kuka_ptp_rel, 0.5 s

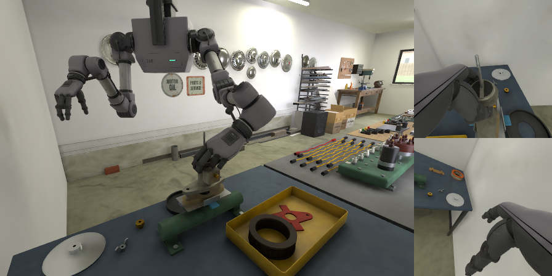R joints 4 0 138 0 -105 0, 411 -269 327, 0 0 -100, 100 0 0, 96, tips 15 -12 123, 26 106 124, 5 106 125, -11 40 66, -27 38 59. L joints 39 18 57 62 -82 -33, 614 276 217, -21 -46 -86, -84 53 -8, 38, tips 17 -22 123, 23 -77 124, 5 -73 124, -12 -43 56, -28 -40 51. Torso joints 668. Base. Camera 1145 337 466, -95 -10 -30, -10 100 -1

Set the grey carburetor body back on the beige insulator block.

R: PTP_REL {A1 0.18, A2 -0.27, A3 -0.18, A4 -0.20, A5 0.06, A6 -0.17}
L: PTP_REL {A1 -0.19, A2 0.29, A3 1.67, A4 0.09, A5 -0.76, A6 1.22}
L: GRIP(23.4)
L: SET_thumb({thumb_x -0.5, thumb_y 0.2, thumb_z 1.2})
